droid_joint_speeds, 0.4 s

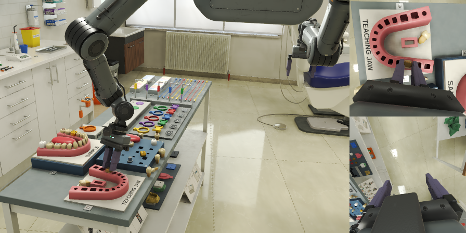R joints 32 -2 -3 69 2 -101 2, 605 -213 305, 0 0 -100, 0 -100 0, 94. L joints -43 37 0 88 -48 -53 44, -2 455 52, -36 13 -92, 25 97 4, 22. Torso joints 785. Base. Camera -1032 -28 690, 91 22 -37, 24 -97 3

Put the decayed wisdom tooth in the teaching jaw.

[0.00, 0.00, 0.00, 0.00, 0.00, 0.00, 0.00, 0.00, -0.01, -0.06, 0.22, 0.21, -0.30, -0.12, 0.30, 0.63, 0.000, 0.000, 0.000, 0.000]
